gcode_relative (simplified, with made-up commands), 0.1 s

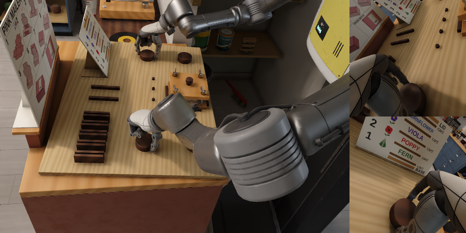R 585 -404 34, 0 0 -100, 95 -31 0, 33, tips 13 17 134, 18 85 136, 7 47 70, -11 45 62. L 576 62 32, 0 0 -100, -71 70 0, 36, tips 12 -12 134, 18 -81 135, 7 -49 67, -11 -46 60. Base. Camera 581 687 735, -10 -72 -69, -99 3 11

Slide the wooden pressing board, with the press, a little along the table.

T1 G91 G1 X-0.1 Y-0.1 Z1.7 A0.0 B0.0 C0.0 S18.5
T1 M100 (thumb) 0.0 -1.1 1.0
T1 M100 (index) 0.0 1.0 1.0
T1 M100 (ring) 0.0 0.6 -0.9
T2 G91 G1 X0.0 Y0.0 Z0.0 A0.0 B0.0 C0.0 S21.1
